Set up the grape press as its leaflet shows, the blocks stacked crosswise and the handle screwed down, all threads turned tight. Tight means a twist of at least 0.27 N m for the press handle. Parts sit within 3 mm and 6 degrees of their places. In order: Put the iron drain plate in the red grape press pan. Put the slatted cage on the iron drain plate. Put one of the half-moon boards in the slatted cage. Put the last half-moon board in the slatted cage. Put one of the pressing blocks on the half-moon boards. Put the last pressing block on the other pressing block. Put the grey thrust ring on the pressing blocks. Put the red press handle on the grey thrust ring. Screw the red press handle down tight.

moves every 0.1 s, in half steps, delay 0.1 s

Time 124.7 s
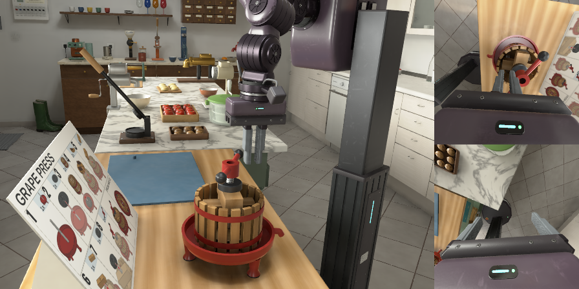C518 R572530675500600500576500565110e646445670 L518570430500600500404500474000e497460490

L472524461500468500500e473580489
L455518470498468500500e472568499
L437512486500468500500
L431504507500468502500
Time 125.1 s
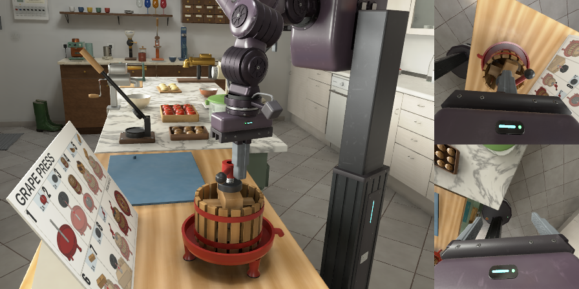C518 R572530674500600500576500565110e646445670 L507575424501600501413501451000e493472489

L437500532498468502500
L457498554500468502500
L479498572500468502500
L509500575500468500500
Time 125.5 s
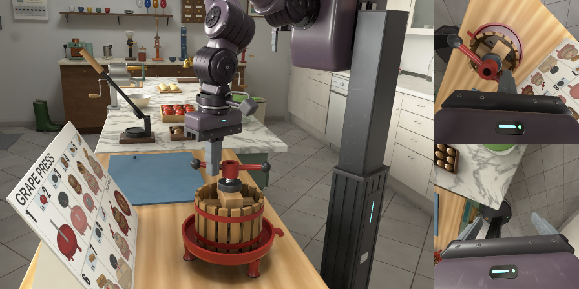C518 R572530674500600500576500565110e646445670 L497575435500600500428500431000e492461496

L538500568500470500500
L562500546502470500500
L577500519502468500500
L578500487500468500500
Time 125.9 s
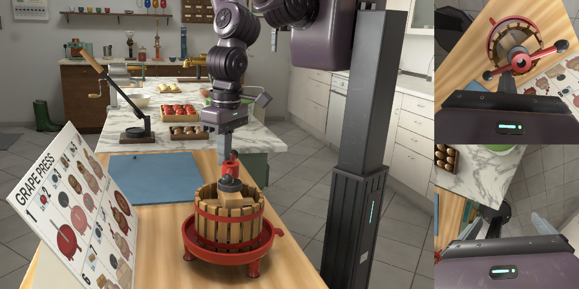C518 R572530675500600500576500565110e646445670 L508575445500600500446500416000e492456499

L568500458500468500500
L546500436500468500500
L519500425500468500500
L489500427500468500500
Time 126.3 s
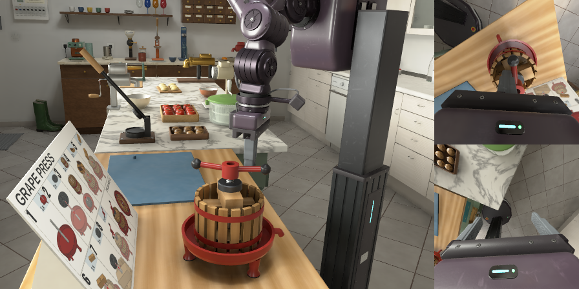C518 R572530674500600500576500565110e646445670 L518575433500600500468500405000e495464490

L460500436500468500500e494554483
L440500460500470500500e482548500
L429500489500470500500e489506511
L430498519498468502500
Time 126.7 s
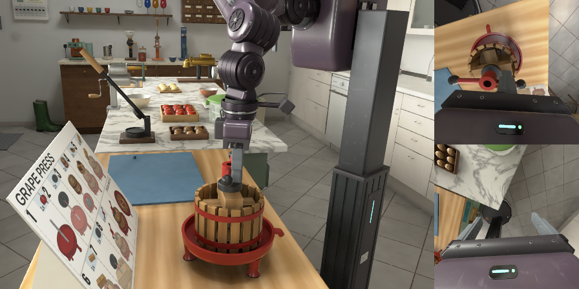C518 R572530674500600500576500565110e646445670 L505576424500600501491501400000e493471489

L443498545498468502500
L468498565500468502500
L495498576500468500500
L525500573500468500500
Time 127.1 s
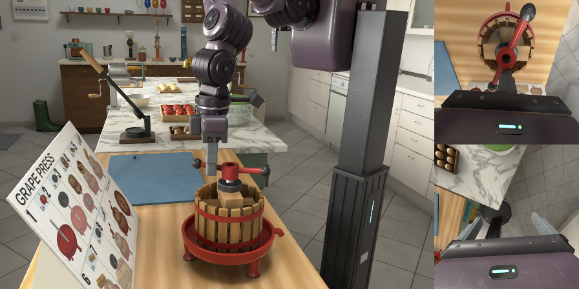C518 R572530674500600500576500565110e646445670 L497576437500600499516500401000e492459497

L553500559502468500500
L553500537502476500500
L529500515
L510500501500498500500
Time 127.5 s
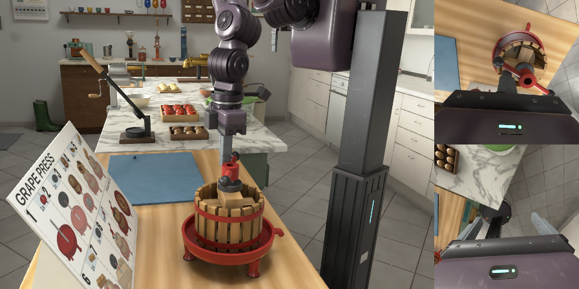C518 R572530675500600500576500565110e646445670 L505576446500600500533500405000e492455500

hold
hold
hold
L537498491500486500500
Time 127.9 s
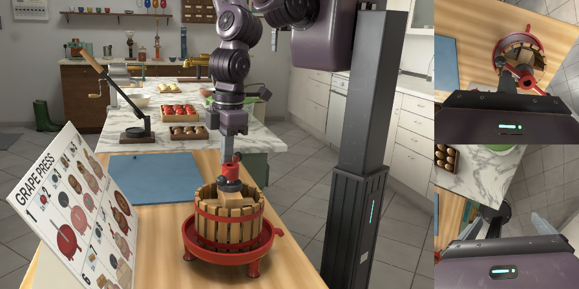C518 R572530674500600500576500565110e646445670 L505576446500600500533500406000e492455500

L568500480500472500500
L568500458500468500500
L548500436500468500500
L519500423500468500500
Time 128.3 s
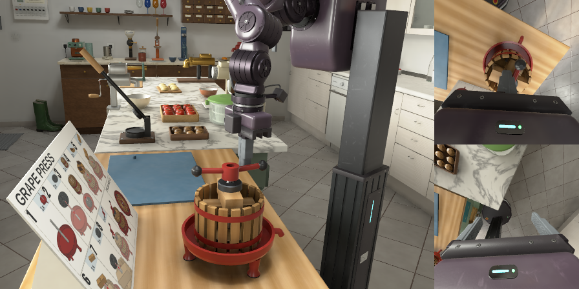C518 R572530675500600500576500565110e646445670 L517576437500600500553500415000e494462492

L489500425500468500500e501554470
L460500440500468500500e496544484
L437500462500470500500e497522494
L429500491498468502500e497492506
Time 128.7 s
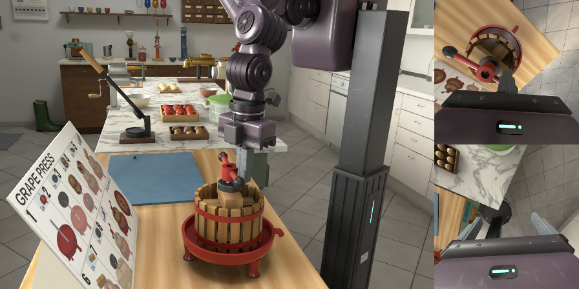C518 R572530674500600500576500565110e646445670 L509577424500600501572500430000e495470488

L432500518498468502500
L447498545500468500500
L466498565500468500500
L495498576500470500500
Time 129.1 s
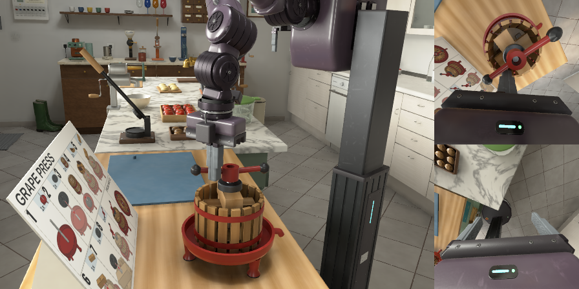C518 R572530674500600500576500565110e646445670 L497577432500600500587500450000e494461493

L523500575500470500500
L551500557500468500500
L571500533500468500500
L578500501502468500500
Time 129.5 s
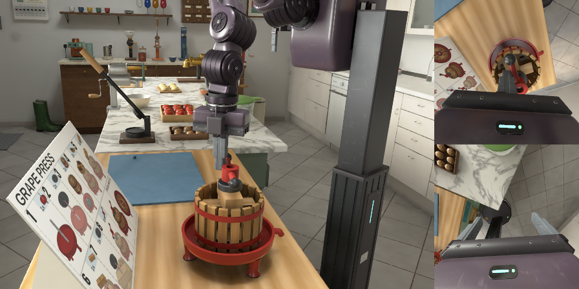C518 R572530675500600500576500565110e646445670 L506577445500600499596499472000e494454498

L575500473502468500500
L559502445500468500500
L535500431500470500500
L510500441500476500500
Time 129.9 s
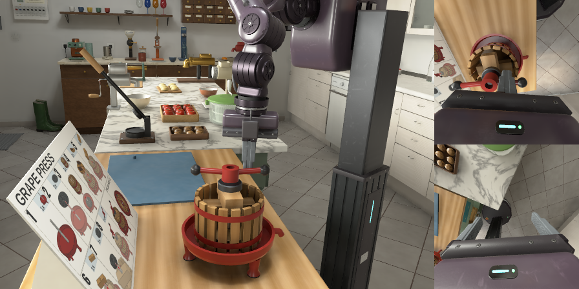C518 R572530674500600500576500565110e646445670 L518577435500600500600500496000e497461490

L490500455500480500500
L480498460498484500500e484544494
L473498463498482500500e463578505
L454500472500476500500e471566505
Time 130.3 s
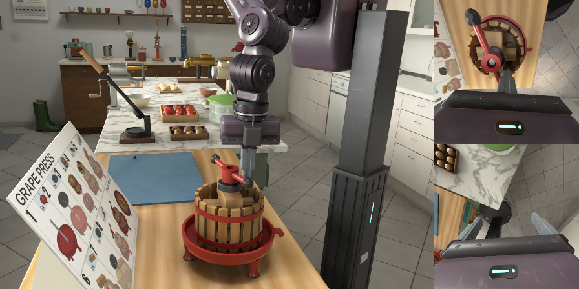C518 R572530675500600500576500565110e646445670 L514577426501600500599500511000e494472488

L437502484500470502500e487522507
L431502509500468502500e492478517
L438500536500468502500
L460498560500468502500
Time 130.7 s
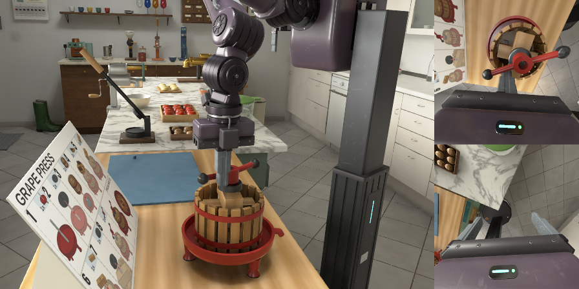C518 R572530674500600500576500565110e646445670 L499578427500600500594500534000e492470491

L483496573500468500500
L507498569500468500500
L519496550500468500500
L512486521502468500500
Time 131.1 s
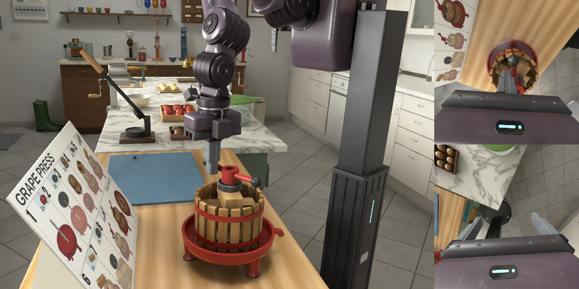C518 R572530675500600500576500565110e646445670 L498578441500600499583500556000e491459498

L504474496502470500540
L507466487500470500540
L515464485500472500540
L528472481500484500540
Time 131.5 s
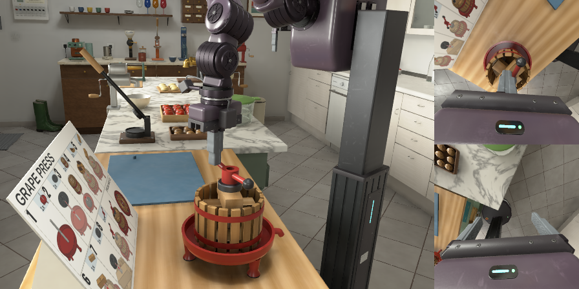C518 R572530674500600500576500565110e646445670 L500571440500600500568500573000e493454499

L536482477500496500540
L536492477500500500540
L530498481500500500530
L517500488
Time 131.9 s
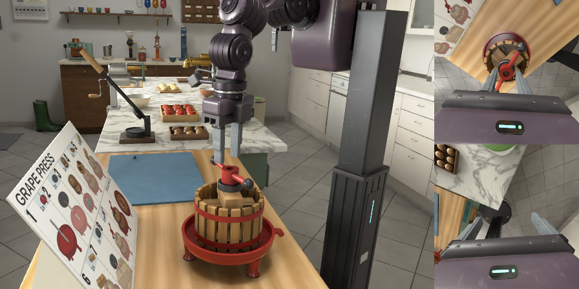C518 R572530675500600500576500565110e646445670 L506569436500600500566500575048e494455497

L509498495
hold
hold
hold
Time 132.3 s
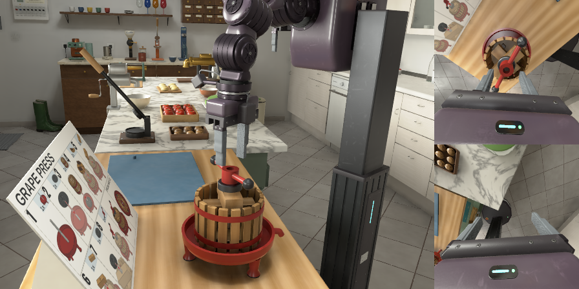C518 R572530675500600500576500565110e646445670 L507569435500600500567500575056e495456496

hold
hold
hold
hold
hold
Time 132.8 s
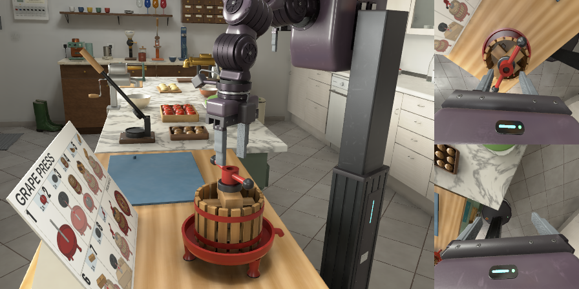C518 R572530674500600500576500565110e646445670 L507569435500600500567500575056e495456496

L502516498500494500500
L502530498500488500500
L502534498
L502528498
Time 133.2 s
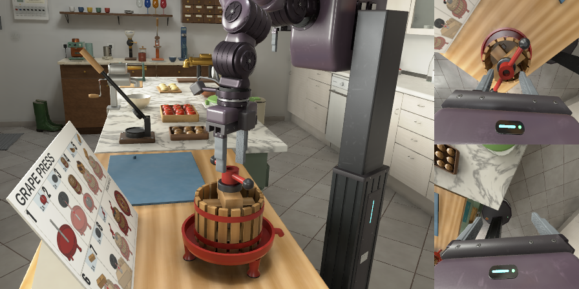C518 R572530674500600500576500565110e646445670 L507574434501600500563500578056e495459494

L504526500
L504522500500498500466
L504514500
hold
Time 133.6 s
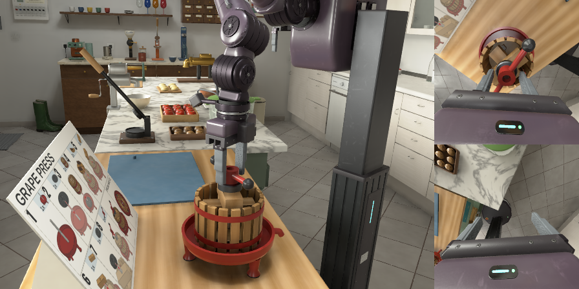C518 R572530674500600500576500565110e646445670 L507579435501600500562500579056e494462492

hold
hold
hold
L502498498500508502500
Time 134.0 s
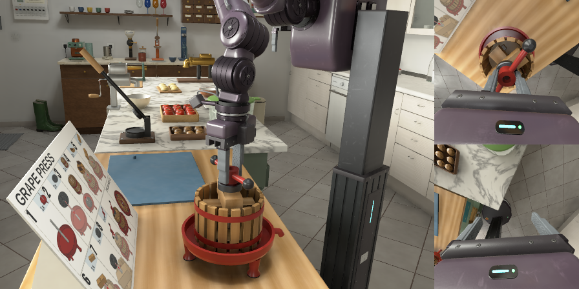C518 R572530674500600500576500565110e646445670 L507579434501600500562500579035e494462492

L502498498500540502500
L502498498500574500500e483520508
L502498498500588500500
L502498498500590500500
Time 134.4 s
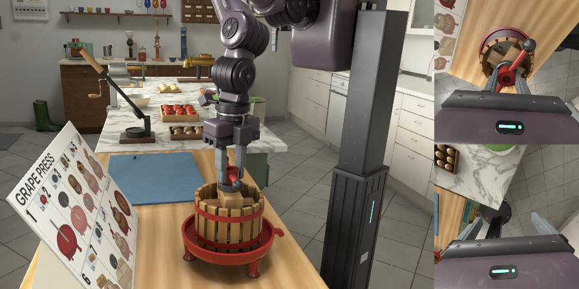C518 R572530674500600500576500565110e646445670 L507579434500600500591500542035e492466493

L502498498500592500500
L504498498500592500500
L504498498500590500500
L504498500500590500500
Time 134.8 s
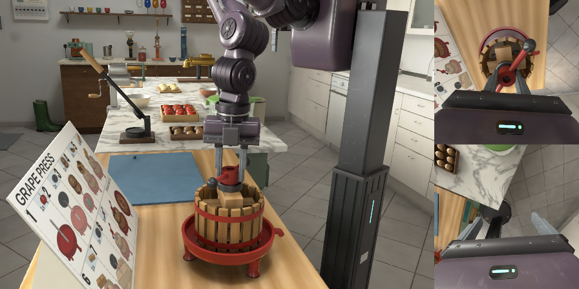C518 R572530674500600500576500565110e646445670 L507580434500600500597500474035e490469494

L504498500500592500500
L504498498500592500500
L504498498500592500500
L504498498500592500500
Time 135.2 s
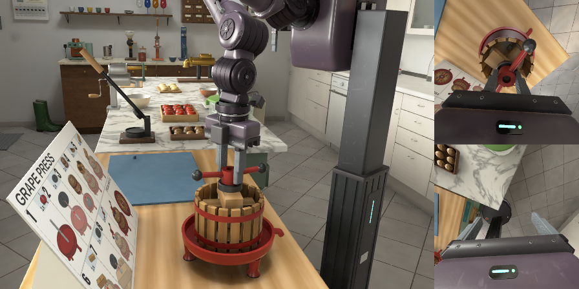C518 R572530675500600500576500565110e646445670 L507580434500600500557500418035e488471495

L504498498500592500500
L504498498500590500500
L504498498500574500500
L504498498500554500500
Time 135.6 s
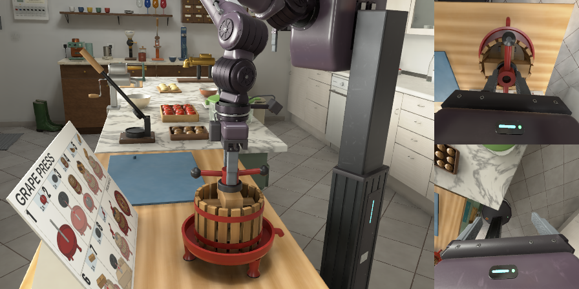C518 R572530674500600500576500565110e646445670 L507580435500600500498500400035e487473495

L504498498500530500500
hold
hold
L502500498500502500521
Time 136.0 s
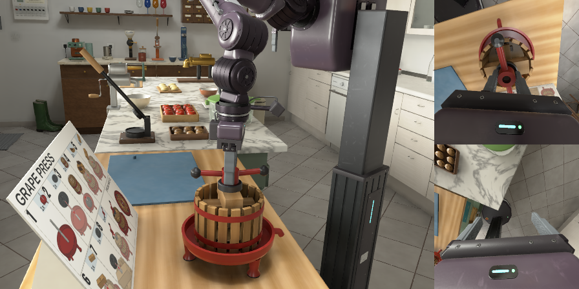C518 R572530675500600500576500565110e646445670 L507580435500600500486500401035e487474495

hold
hold
hold
hold
hold
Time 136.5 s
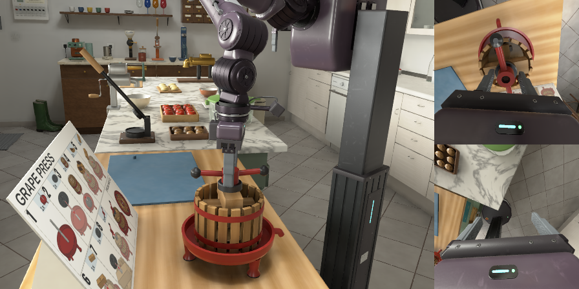C518 R572530674500600500576500565110e646445670 L507580434500600500485500401056e487474495

L504494502
L504470500
L504444500500500500526
L502424500
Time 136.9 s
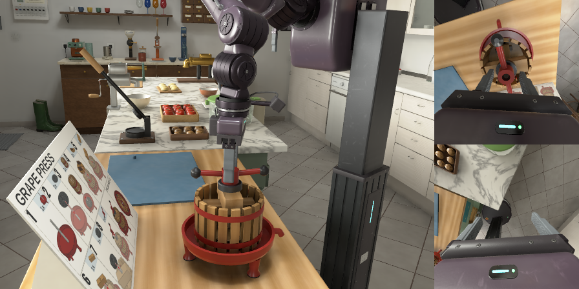C518 R572530674500600500576500565110e646445670 L507574434500600500485500401056e487471497

L504418500500500500540
L504424498500500500540
L502438498502500500540
L502460498502500502538
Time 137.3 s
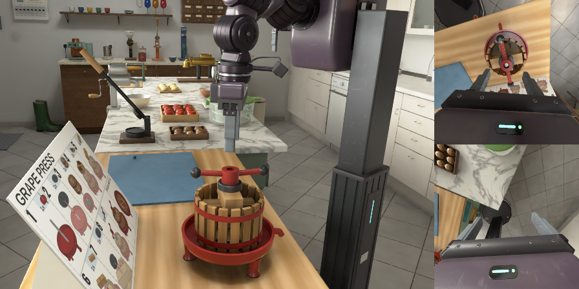C518 R572530675500600500576500565110e646445670 L507557434500600500485500401086e486466501

L504478500
L504490500500500500500e502488504
hold
hold
